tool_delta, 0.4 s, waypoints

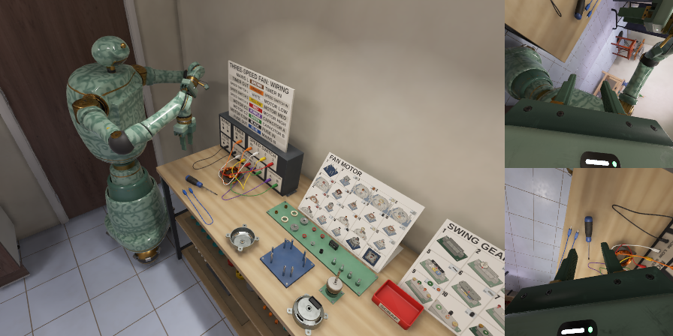R -275 703 1096, 0 100 0, 36 0 93, 45. L -340 628 1369, -27 62 -74, -21 -79 -58, 47. Base. Camera 932, 2 60 80, 100 -4 0

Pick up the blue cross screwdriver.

R500500500 L500500500 B538556435
